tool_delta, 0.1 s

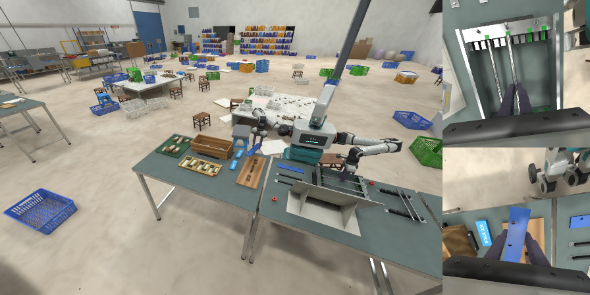R 310 883 1204, -10 99 -11, 76 0 -65, 49. L 899 939 849, 4 100 -2, 39 0 92, 11. Base. Camera 1007, -1 59 80, 100 1 0

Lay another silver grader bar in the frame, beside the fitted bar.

R500500500500500500489 L500500509500501500489 B500500500
